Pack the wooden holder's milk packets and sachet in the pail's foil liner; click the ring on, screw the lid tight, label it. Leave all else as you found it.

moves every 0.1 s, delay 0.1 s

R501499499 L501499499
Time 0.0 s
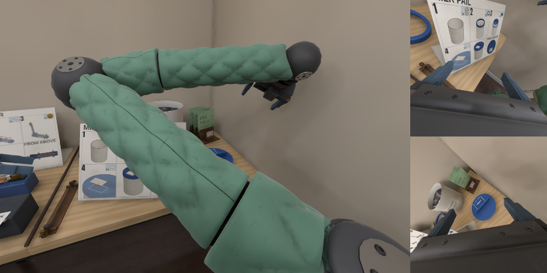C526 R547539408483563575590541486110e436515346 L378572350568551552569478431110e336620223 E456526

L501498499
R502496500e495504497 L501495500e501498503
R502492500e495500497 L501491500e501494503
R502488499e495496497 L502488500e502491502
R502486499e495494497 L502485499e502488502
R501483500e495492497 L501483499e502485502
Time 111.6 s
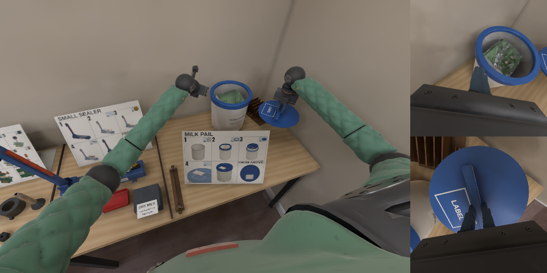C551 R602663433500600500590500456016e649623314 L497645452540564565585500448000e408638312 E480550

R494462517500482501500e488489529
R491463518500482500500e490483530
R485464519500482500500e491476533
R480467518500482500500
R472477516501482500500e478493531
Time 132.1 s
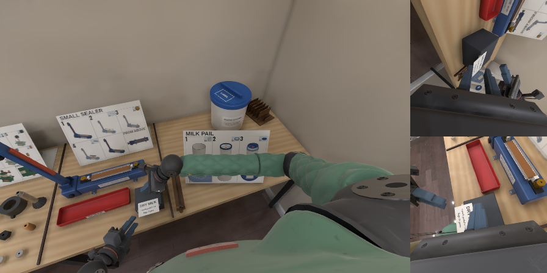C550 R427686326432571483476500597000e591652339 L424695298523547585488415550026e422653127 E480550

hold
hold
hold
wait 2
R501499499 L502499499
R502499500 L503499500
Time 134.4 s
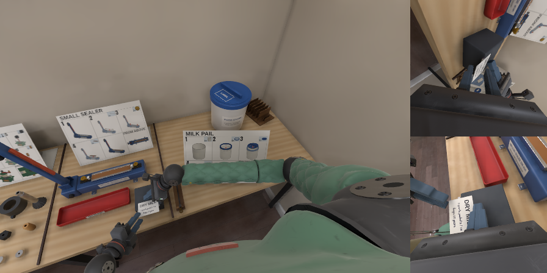C550 R428700323431570481473500596000e591655335 L427699304523547585485415551026e428658132 E480550

R501508499 L502498506e502506508
R501509499 Le500504505
hold
hold
hold
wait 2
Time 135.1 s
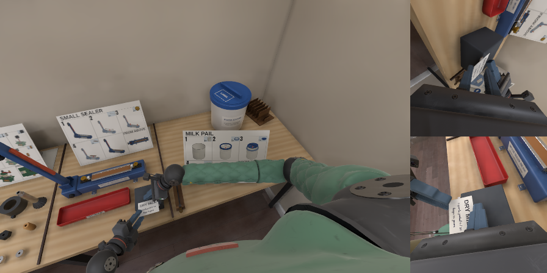C550 R428700324430569481473499596000e591655335 L427699306523547585485415551026e429660135 E480550

L499499499
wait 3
L500499500
L500499501500500500474
hold
hold
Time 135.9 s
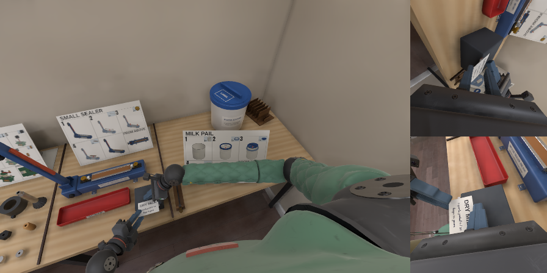C550 R428700324430569481473499596000e591655335 L427699306523547585485415551026e429661136 E480550

hold
hold
hold
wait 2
L500496499
L500494499501499500500
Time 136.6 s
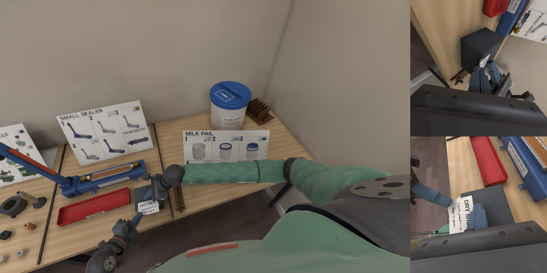C550 R428700324430569481473499596000e591655335 L427699306523548585486416552000e429661136 E480550

L500492498
L501491498
L501489497
L501488497
L501489496
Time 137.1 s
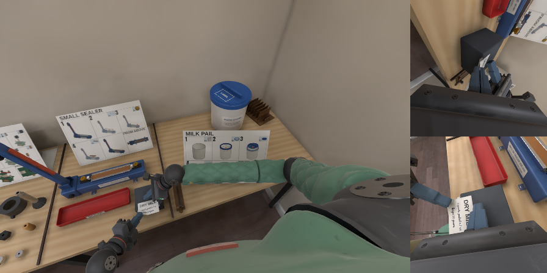C550 R428699323430569481473499596000e592655334 L428699306522550584486416553001e432661135 E480550

hold
hold
hold
L500493497
L499496499
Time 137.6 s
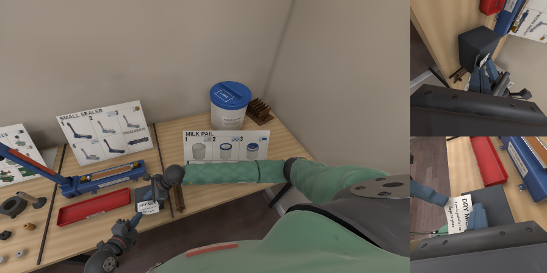C550 R428700323431569481473499596000e592655334 L428696305522549585486416552000e431660134 E480550

hold
L500499500
hold
hold
R501500498
